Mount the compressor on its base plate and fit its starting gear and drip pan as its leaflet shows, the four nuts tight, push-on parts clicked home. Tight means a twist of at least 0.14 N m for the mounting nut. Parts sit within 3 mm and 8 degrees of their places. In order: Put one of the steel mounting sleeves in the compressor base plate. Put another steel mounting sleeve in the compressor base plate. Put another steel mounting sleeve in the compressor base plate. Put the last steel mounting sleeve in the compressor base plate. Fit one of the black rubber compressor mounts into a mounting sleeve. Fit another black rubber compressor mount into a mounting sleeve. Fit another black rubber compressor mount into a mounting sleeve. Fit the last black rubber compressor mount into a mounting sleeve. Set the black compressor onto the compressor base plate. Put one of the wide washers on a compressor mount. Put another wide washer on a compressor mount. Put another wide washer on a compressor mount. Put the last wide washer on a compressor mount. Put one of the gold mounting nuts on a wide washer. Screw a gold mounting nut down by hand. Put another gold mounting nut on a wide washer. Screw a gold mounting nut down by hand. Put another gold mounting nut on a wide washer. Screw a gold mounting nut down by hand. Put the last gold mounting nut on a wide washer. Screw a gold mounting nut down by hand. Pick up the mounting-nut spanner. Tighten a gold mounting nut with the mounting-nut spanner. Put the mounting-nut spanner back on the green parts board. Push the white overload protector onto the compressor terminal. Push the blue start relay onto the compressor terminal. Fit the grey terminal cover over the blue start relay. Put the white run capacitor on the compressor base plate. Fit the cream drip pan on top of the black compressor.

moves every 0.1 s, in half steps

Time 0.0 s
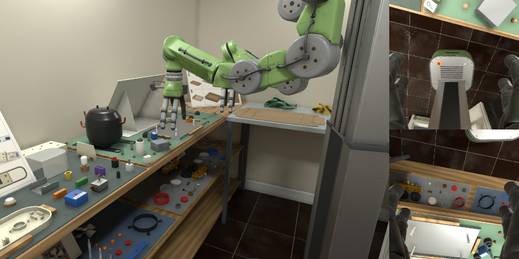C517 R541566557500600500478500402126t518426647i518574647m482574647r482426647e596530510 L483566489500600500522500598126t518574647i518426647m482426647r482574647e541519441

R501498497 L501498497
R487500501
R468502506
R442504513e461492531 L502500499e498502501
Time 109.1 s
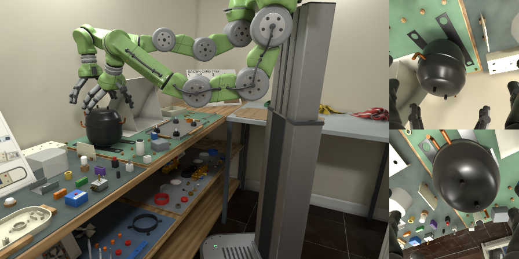C517 R397555525508599493575499567126t518414639i518585640m482584640r482415640e469493545 L420556499473591530426501432126t518586639i518415640m482415640r482586640e506534469

R491514504501462508500e489528496 L488508565503474507500e509496531
R497516508504460509500e498538496 L484516577503460507500e513496538
R502520510503456507500e505528498 L478516582503454507500e509502525
R506520513503454507500e509520500 L473518582506452508500e495504548
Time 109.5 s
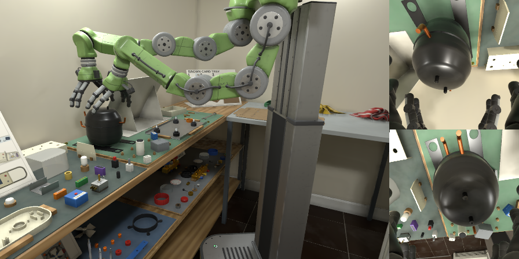C517 R396559527505600497551500586126t518414639i518586639m482586639r482414639e469498544 L416559515462589523448500414126t518586639i518414640m482414640r482586640e507534477

R508516514503460507500e512522503 L471514572505456506500e490500546
R511514515502468505500e515522504 L476512555502466505500e488498541
R511508510502480504500e511514504 L484506533501478506500
R508502503501490502500e501506502 L496502515e496498511
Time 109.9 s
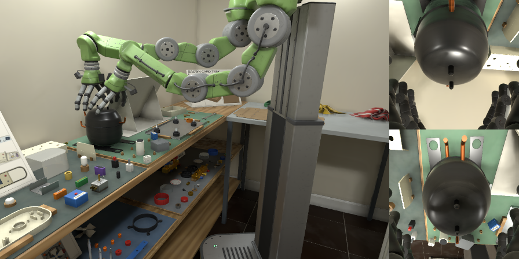C517 R396562530501600499532500595126t518414639i518586639m482586639r482414639e472502545 L410562525454588515468499405126t518586639i518414640m482414640r482586640e505534485

Re496498500 L501498502501496502500e496500502
L503498497
hold
R507506501 L504506498
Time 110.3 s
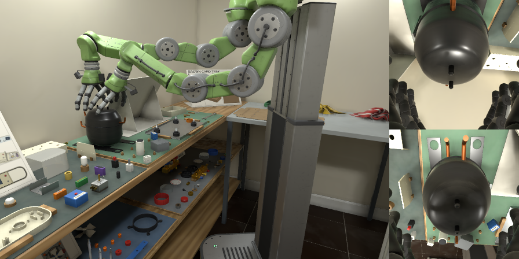C517 R397562529501600499531500595126t518414639i518586639m482586639r482414639e472502545 L410562525454588515469500405126t518586639i518414640m482414640r482586640e505534485

R512522501502502499500 L510524498
R514536502 L512538497502502499500
R511544500500502500500 L508546499
R506548499 L504548498
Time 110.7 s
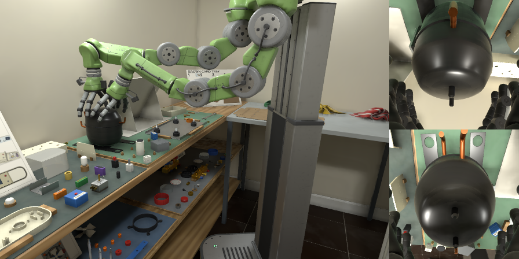C517 R398570530502600500533500595126t518414639i518586639m482586639r482414639e473507545 L412570525455588516468501405126t518586639i518414640m482414640r482586640e508537484

R504550500 L502550499
R504546500 L502548499
R504540500 L504540498
R504526498 L504526498
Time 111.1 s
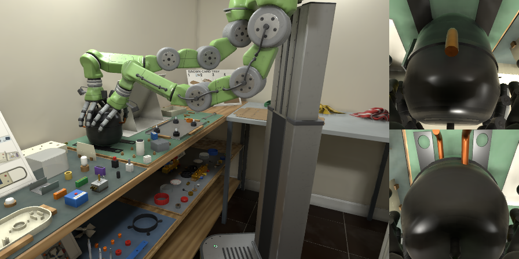C517 R398580530502600500533500595126t518414639i518586639m482586639r482414639e473512545 L412580525455588516468500405126t518586639i518414640m482414640r482586640e509541484

L504512498
R504500500
hold
hold
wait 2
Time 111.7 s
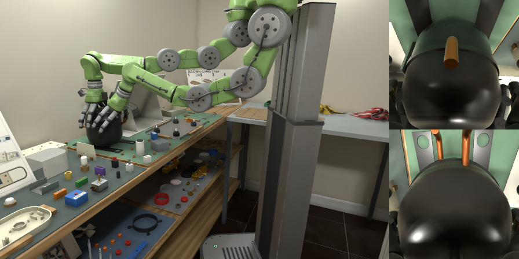C517 R398581530502600500533500595126t518414639i518586639m482586639r482414639e473513545 L412581525455588516468501405126t518586639i518414640m482414640r482586640e510542483

R505498498 L501496497
hold
hold
hold
Rt500505503i500494503m500495503r500504503 Lt500494504i500506504m500507504r500493504
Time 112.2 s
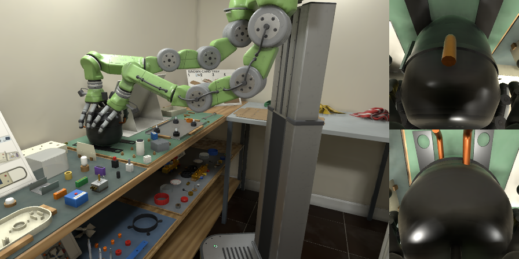C517 R398581529502600500533500595126t518414639i518586639m482586639r482414639e473513545 L412580525455588516468501405126t518586639i518415640m482414640r482586640e509542483

hold
Rt500504503i500495503m500495503r500505503
Rt500502502i500497502m500496503r500506503 Lt500496502i500506503m500505503r500495503
Rt500502502i500498502m500501499r500505503 Lt500497502i500506503m500505503r500495503
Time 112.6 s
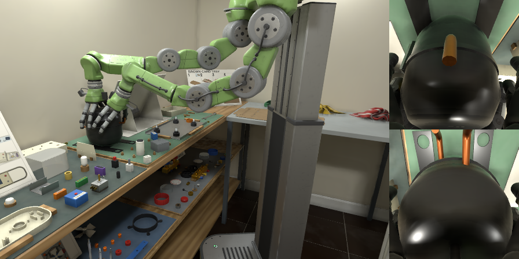C517 R398580530502600500533500595126t518419643i518580643m482581642r482420643e473513545 L412580525455588516468501405126t518579643i518422644m482421644r482579644e509542483

Rt500503502i500497502m500502499r500504503 Li500506503
Rt500504502i500496502r500498499 Lt500497502m500501500r500495502
Rt500504502i500495503 Lt500496502i500504501r500495501
Rt500503502r500499499 Lt500496502i500506501r500495501
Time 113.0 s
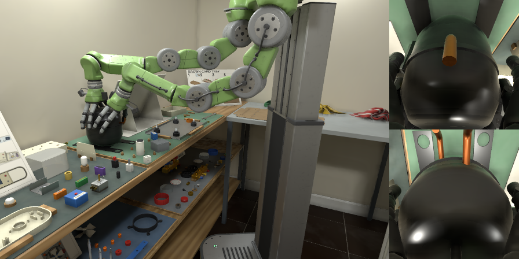C517 R398581530502600500533500595126t518424645i518576645m482583641r482419643e473513545 L412581525455588516468501405126t518575646i518428647m482422644r482572647e509542483

Rt500503502i500496502 Lt500496501i500505500m500499500r500494500
Ri500495501 Lt500496501i500504500m500499500r500495500
Rt500503500i500495500 Lt500496500i500504500r500496500
Ri500495500 Lt500496500i500504500r500501500
